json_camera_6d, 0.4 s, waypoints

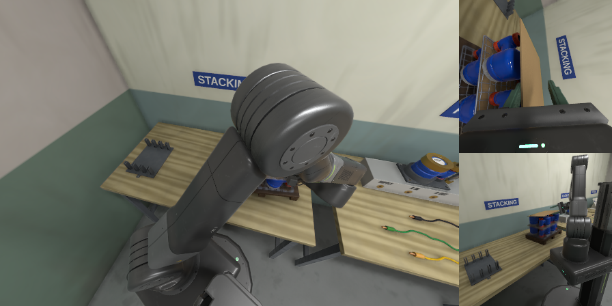R 189 7 604, -49 -45 75, 5 -87 -49, 52. Base. Head -53 49. Camera 750, 0 -66 -76
{"arm": {"position": [0.189, 0.007, 0.604], "rotation": [-0.871, 0.205, -0.446, 0.047, -0.869, -0.492], "gripper": 0.052}, "base": [0.000, 0.000, 0.000], "head": [-0.925, 0.856]}

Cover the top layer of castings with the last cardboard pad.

{"arm": {"position": [0.187, 0.022, 0.591], "rotation": [-0.864, 0.096, -0.495, 0.073, -0.948, -0.311], "gripper": 0.052}, "base": [0.000, 0.000, 0.000], "head": [-0.924, 0.856]}
